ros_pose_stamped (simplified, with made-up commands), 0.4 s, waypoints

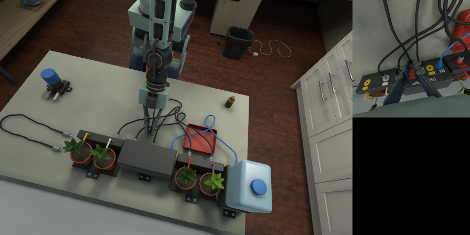R 559 225 62, 49 8 -87, -16 99 0, 12. Base. Camera 790 371 703, -45 -10 -89, -37 93 8
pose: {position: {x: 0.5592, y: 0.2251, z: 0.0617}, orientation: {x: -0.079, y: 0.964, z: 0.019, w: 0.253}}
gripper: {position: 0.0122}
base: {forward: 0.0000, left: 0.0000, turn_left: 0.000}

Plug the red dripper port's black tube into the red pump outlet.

pose: {position: {x: 0.5631, y: 0.2243, z: 0.0599}, orientation: {x: -0.077, y: 0.964, z: 0.020, w: 0.254}}
gripper: {position: 0.0000}
base: {forward: -0.0001, left: 0.0000, turn_left: 0.000}
